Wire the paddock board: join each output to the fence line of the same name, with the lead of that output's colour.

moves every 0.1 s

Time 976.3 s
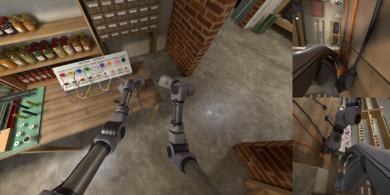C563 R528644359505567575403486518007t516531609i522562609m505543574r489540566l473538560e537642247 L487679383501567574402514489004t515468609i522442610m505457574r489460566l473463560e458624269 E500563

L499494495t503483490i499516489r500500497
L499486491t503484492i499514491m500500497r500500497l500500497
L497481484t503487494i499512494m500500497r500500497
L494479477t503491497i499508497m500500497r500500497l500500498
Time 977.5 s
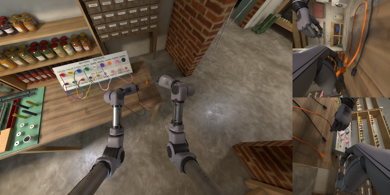C563 R527644359504567574403486518007t516531609i522562609m505543574r489540566l473538560e537642247 L471664357501567574402514489001t513466608i522444609m505456563r488458556l473461552e455645242 E500563

Lt506484492i499515491m500499499r500499499
Lt505489495i499511494r500499499l500499499
Lt505491496i499509495l500499499
hold
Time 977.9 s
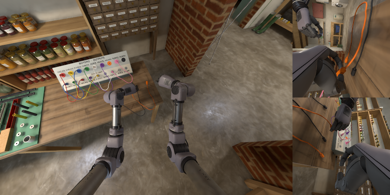C563 R527644359505567574403486518007t516531609i522562609m505543574r489540566l473538560e537642247 L471664357501567574402514489002t514466608i522443610m505455562r488457555l472460551e455645242 E500563

hold
L500501501
hold
hold
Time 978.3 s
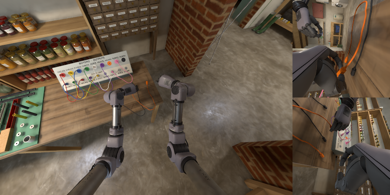C563 R527644359505567574403486518007t516531609i522562609m505543574r489540566l473538560e537642247 L471664357501567574402514489002t515466609i522443610m505455562r488457555l472460550e455645242 E500563

hold
R494507505t500496499i501504500
R486515510500499500500
R477523515499497500500t500497500
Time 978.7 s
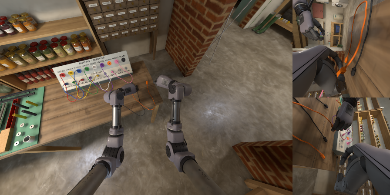C563 R523648362504567574403486517012t516528608i523565609m505543574r489540566l473538560e536641248 L471664357501567574402514489002t515466609i522443610m505455562r488457555l472460550e455645242 E500563

R471530519499496500500
R467534521500496501500
R466535522500496501500
R466535522500497500500
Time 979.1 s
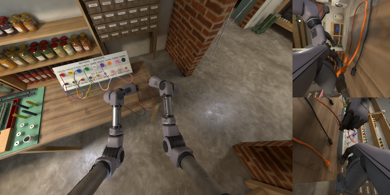C563 R509663371499568574402486512012t516527609i523566609m505543574r489540566l473538560e532636254 L471664357501567574402514489002t515466609i522443610m505455562r488457555l472460550e455645242 E500563

R468534521501498499500
R476530517
R487526514
R494522512
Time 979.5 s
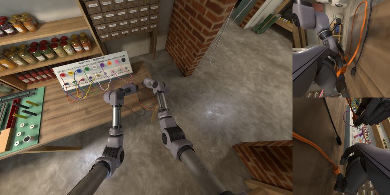C563 R500676378498567574401486510012t516527609i523566609m505543574r489540566l473538560e530629263 L471664357501567574402514489002t515466609i522443610m505455562r488457555l472460550e455645242 E500563

R499516509
R500509504
R500503501
hold
Ri500500501
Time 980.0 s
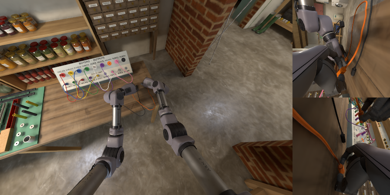C563 R500679380499567574402486510012t515527608i523566609m505543574r489540566l473538560e531625267 L471664357501567574402514489002t515466609i522443610m505455562r488457555l472460550e455645242 E500563

Rt500503500i500499501
R499502499499499500500t500506500i499496500
R498502499t500505500i499496500
Ri499496500
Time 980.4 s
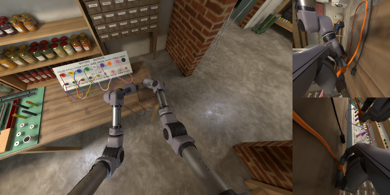C563 R500679380498567574401486510006t515532608i522562609m505543574r489540566l473538560e532625267 L471664357501567574402514489002t515466609i522443610m505455562r488457555l472460550e455645242 E500563

Rt500501500i499496501
Rt500501500i500496500
Rt500502500i499495500
Rt501505497i500494497m500500499r500500499l500500499
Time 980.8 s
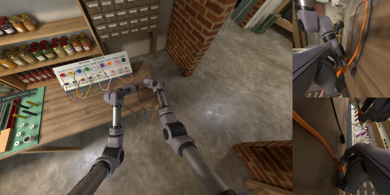C563 R499678380498567574401486510004t515533609i522560610m505543574r489540566l473538560e531625267 L471664357501567574402514489002t515466609i522443610m505455562r488457555l472460550e455645242 E500563

R501501498t502513493i499488493m500500497r500500497l500500497
R501494495t503519489i499483488
R501485491499500500500t503518490i499484489m500500497r500500497l500500498 L500499500
R502477487496501503500t504515493i499486492m500500497r500500497l500500498 L501495499497499498500
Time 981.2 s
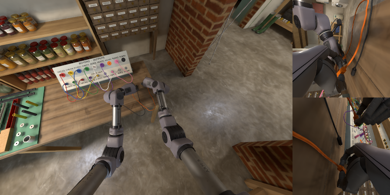C563 R500674378497568573402486510001t513535607i522558608m505543571r489540562l473538557e530627264 L471664357501567574402514489002t515466609i522443610m505455562r488457555l472460550e455645243 E500563

R505473484491502505500t504510496i499490495m500500497l500500498 L502489499494498495500
R508471483487503507500t505512495i499488494m500500497r500500497l500500498 L504484499491496493500
R508473484486503508500t505515493i499486492m500500497l500500498 L504482499489495492500
R508474483485503509500t505517491i499484491m500500497r500501497l500501498 L505479499487495491500
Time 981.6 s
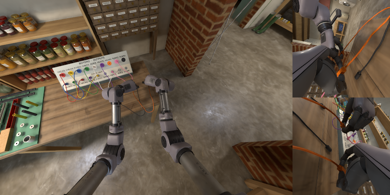C563 R503663370492580560404478517001t514535608i522558609m505543567r489540559l473538554e529631259 L473657356505577564405522480002t515466609i522443610m505455562r488457555l472460550e456644245 E500563

R507474483484503509500t505519489i499483489m500500497l500501498 L505478498486495490500
R507474483484503508500m500500497r500501498l500501498 L505477498486494489500
R508474484485503508500m500501498r500501498 L505478498486494490500
R508474483484503509500m500501498l500501499 L505477499486494490500
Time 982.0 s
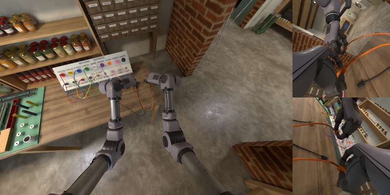C563 R506652361484590541409471528001t513535608i522558609m505544564r488542556l472539552e531632259 L475648354512588547411530466002t515466609i522443610m505455562r488457555l472460550e456640251 E500563

R508474483484503509500 L505477499485494489500
R508474484484503509500 L504477498485494489500
R508475483484503509500 L504477498486494489500
R508475483485503509500 L505478498486494489500
